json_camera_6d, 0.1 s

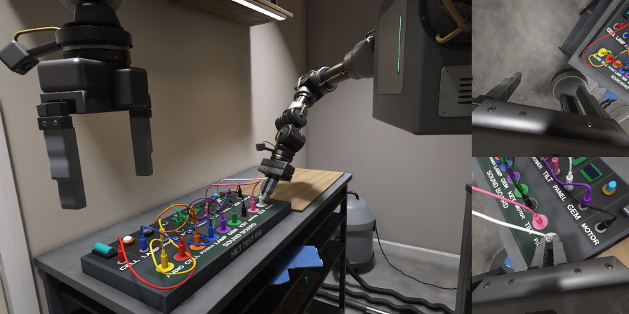R 85 124 932, -44 88 -19, -59 -12 80, 11. L -134 24 332, 5 98 19, 25 -20 95, 110. Base. Camera 364, -5 -98 -19
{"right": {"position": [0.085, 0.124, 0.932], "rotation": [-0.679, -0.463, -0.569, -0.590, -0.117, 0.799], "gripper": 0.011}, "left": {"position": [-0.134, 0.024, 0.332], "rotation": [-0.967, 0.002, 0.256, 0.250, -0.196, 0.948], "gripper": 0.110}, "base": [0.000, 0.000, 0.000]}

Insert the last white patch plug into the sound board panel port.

{"right": {"position": [0.086, 0.119, 0.931], "rotation": [-0.676, -0.470, -0.568, -0.590, -0.117, 0.799], "gripper": 0.024}, "left": {"position": [-0.133, 0.024, 0.331], "rotation": [-0.967, 0.001, 0.255, 0.250, -0.196, 0.948], "gripper": 0.110}, "base": [0.000, 0.000, 0.000]}
